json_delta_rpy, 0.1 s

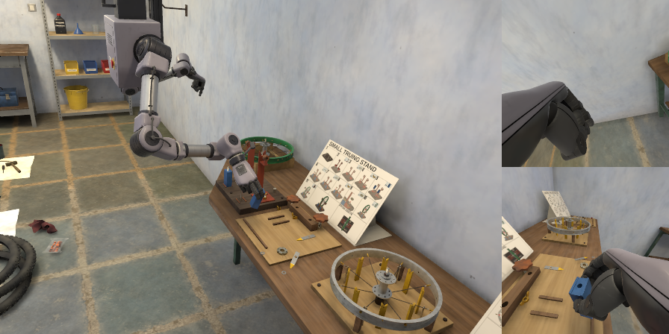R 338 -561 151, 45 -11 -89, -21 -98 1, 30, tips 15 24 124, 22 69 125, 5 69 125, -12 43 55, -28 40 51. L 440 420 282, 0 0 -100, -93 -37 0, 0, tips 21 -44 81, 20 -47 125, 5 -44 74, -11 -40 66, -27 -38 60. Base. Camera -305 -1697 871, 42 80 -42, 90 -44 6

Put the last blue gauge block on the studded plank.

{"right": {"position": {"x": -0.5, "y": 10.9, "z": 4.0}, "rotation": {"roll": -0.6, "pitch": -1.7, "yaw": 1.0}, "grip": 0.16}, "base": {"forward": -0.1, "left": 0.3, "turn_left": 0.0}}
